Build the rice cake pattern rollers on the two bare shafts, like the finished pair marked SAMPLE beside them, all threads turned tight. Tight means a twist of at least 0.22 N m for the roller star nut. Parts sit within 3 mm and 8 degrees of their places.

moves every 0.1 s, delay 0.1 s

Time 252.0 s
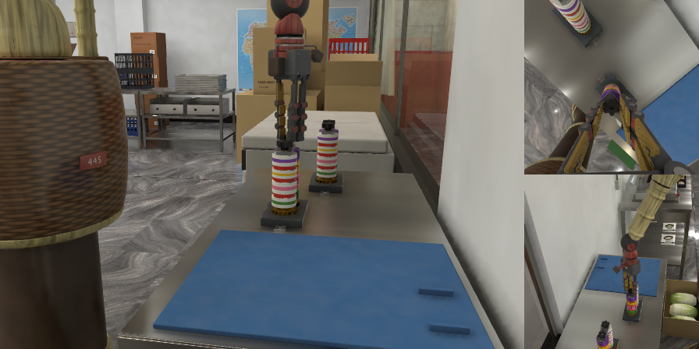C514 R512540513500600500563500422039e454383504

hold
R498498499500496500500
R498498500500478500500
R498499500500458500500
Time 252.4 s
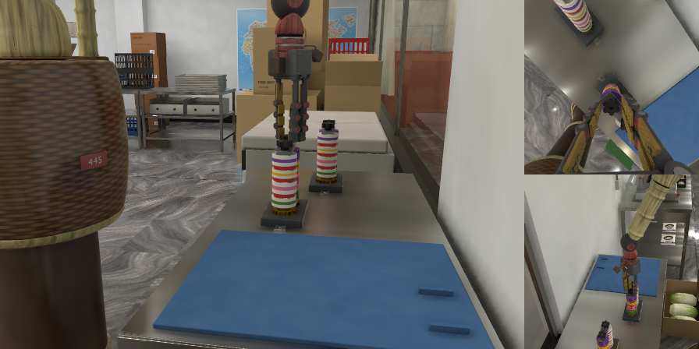C514 R512540513500600500568500427042e454383504

R498499500500449499500
R498498500500448499500
R498498499500447500500
R498498499500447500500
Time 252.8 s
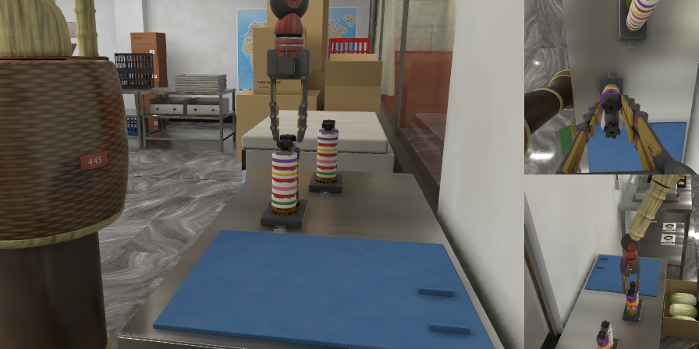C514 R512540513500600500600500494042e453383504

R499498499500448500500
R499498500500448500500
R499499500500447500500
R498498500500447500500
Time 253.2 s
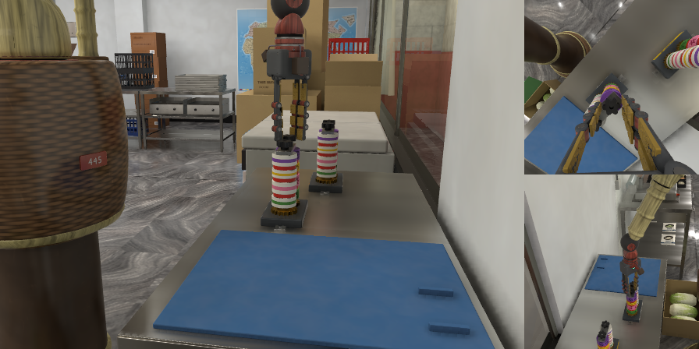C514 R512540513500600500575500567042e454383504

R498498499500447500500
R498498499500447499500
R499498499500448499500
R499498500500448500500
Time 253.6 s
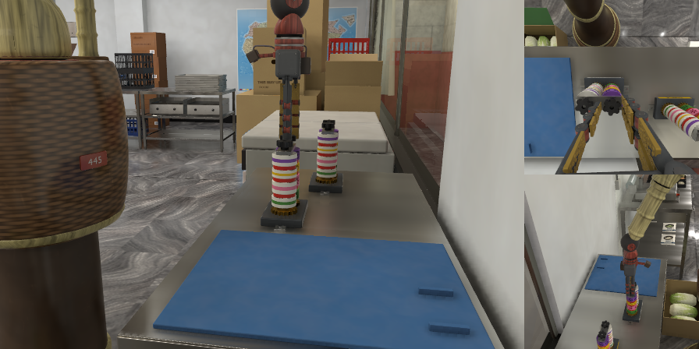C514 R512540513500600500504500600042e454383504

R499498500500447500500
R498499500500447500500
R498498500500448499500
R498498500500448499500
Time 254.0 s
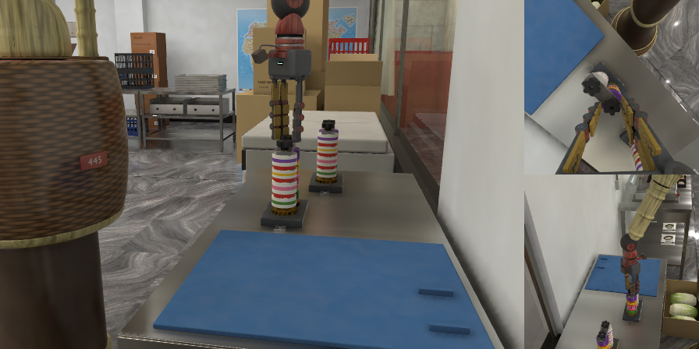C514 R512540513499600500432500573042e454383504

R499498499500447499500
R498499499499449500460
R498498500499458500460
R499498500500469500460
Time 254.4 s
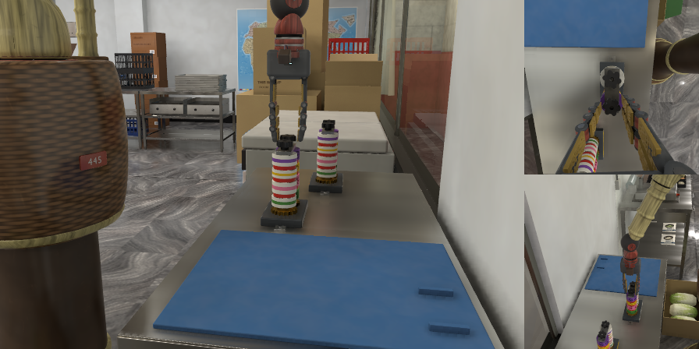C514 R512540513500600500400500505042e454383504

R499498500500483500500
R498498499500495500462
hold
hold
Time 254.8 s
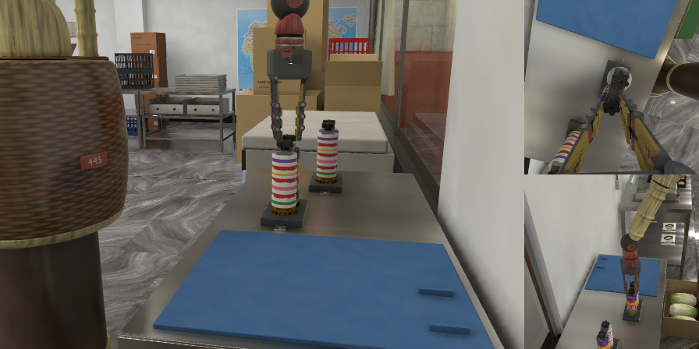C514 R512540513500600500401499484033e454383504

R499498500500522499500
R499498500500544499500
R499498500500552499500
R499498500500553499500
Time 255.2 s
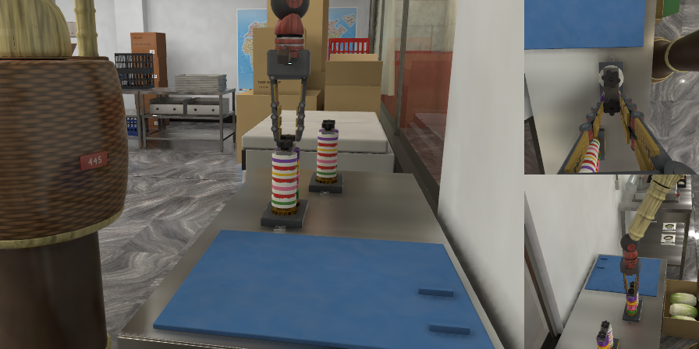C514 R512540513500600500403500526032e454383504

R499498499500553499500
R499498499500552499500
R499498499500552500500
R499498500500553500500
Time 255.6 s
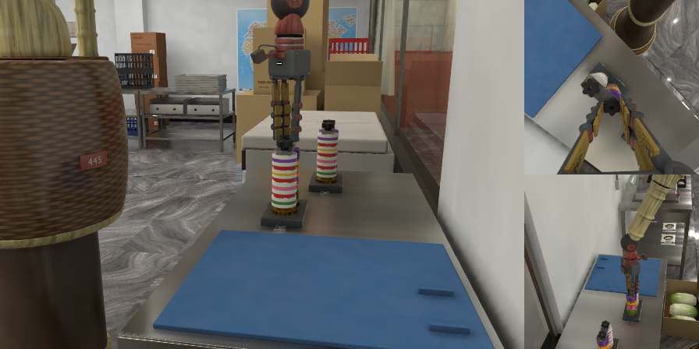C514 R512540513500600500450500587032e454383504

R499498500500553500500
R499498500500553500500
R499498500500553500500
R499498500500553500500
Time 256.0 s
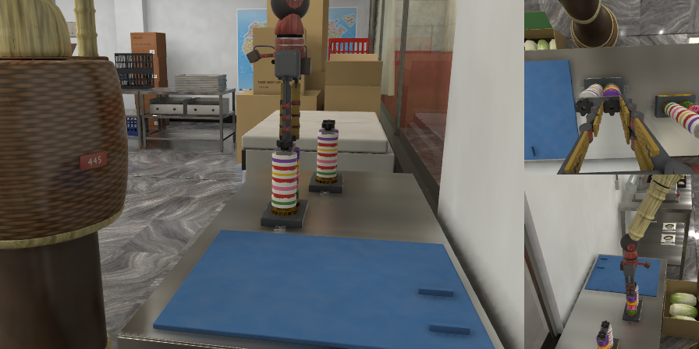C514 R512541513500600500537500593032e454383504

R499498499500552500500
R499498499500552500500
R499498500500553500500
R499498500500553500500
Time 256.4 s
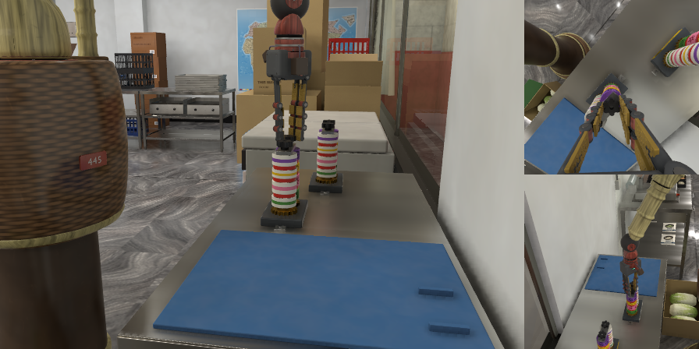C514 R512541513500600500592500539032e454383504

R499498500500553500500
R499498500500553500500
R499498500500552500500
R499498500500551500500
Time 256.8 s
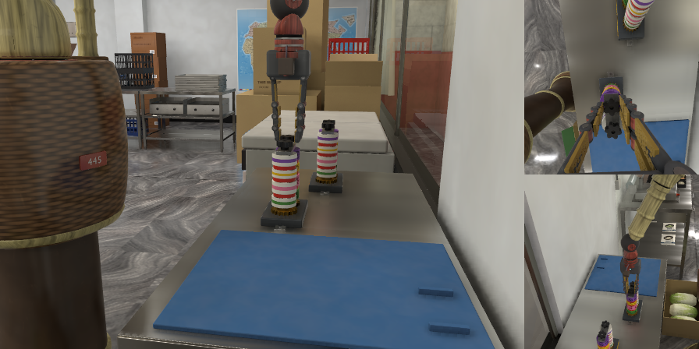C514 R512541513500600500595500470032e454383504

R499498499500542500500
R499498499500531500500
R499498500500517500500
hold
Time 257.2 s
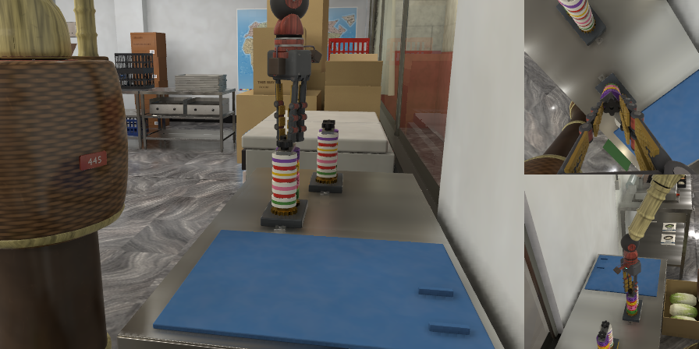C514 R512541513500600500565500424032e454383504

hold
R499498500500500500510
R499498500500500500509
hold
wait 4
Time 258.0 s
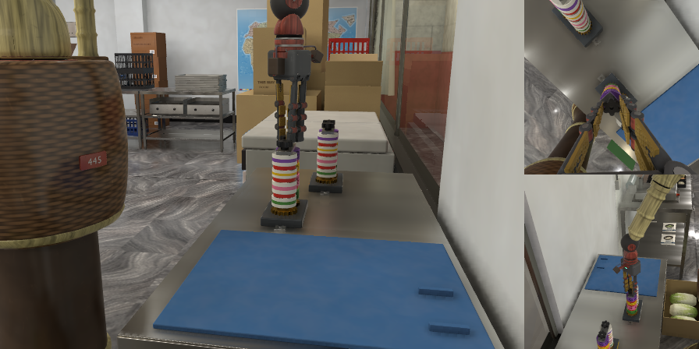C514 R512541513500600500563500422032e454383504

hold
hold
hold
R497498499500496500500
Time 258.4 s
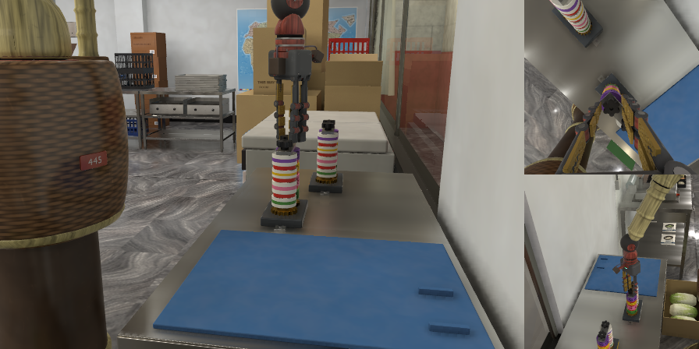C514 R512541513500600500563500423042e454383504

R497498499500478500500
R498498499500458500500
R499498499500449500500
R499498500500448500500
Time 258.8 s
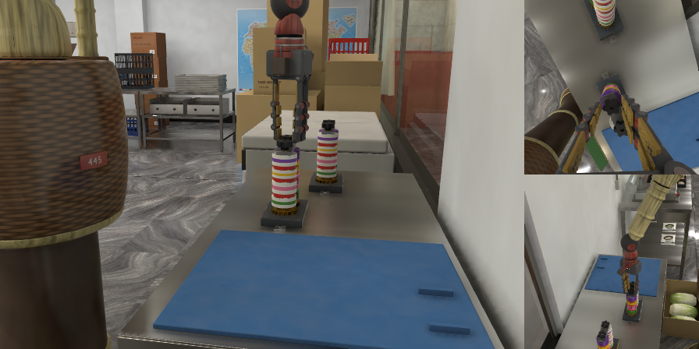C514 R512540513500600500590500456041e454383504

R498499500500447500500
R498499500500447500500
R498498499500447500500
R499498499500448500500
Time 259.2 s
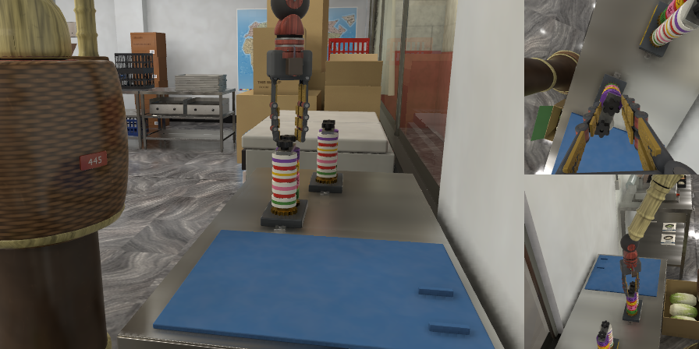C514 R512541513500600500594501533041e454383504

R498498499500448500500
R498498500500447500500
R499498500500447500500
R499498500500448500500
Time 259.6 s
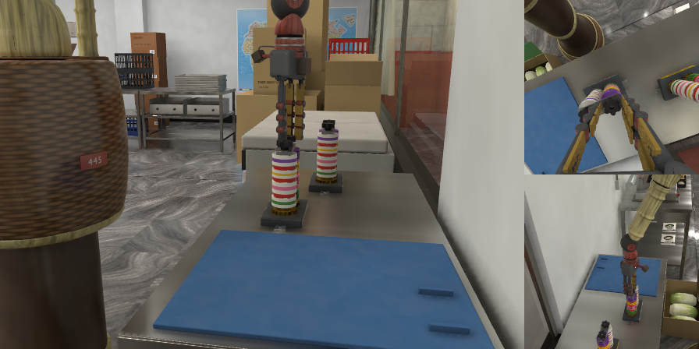C514 R512541513500600500542501591041e454383504

R498498500500448500500
R498498499500447500500
R498498499500447500500
R499498499500447499500
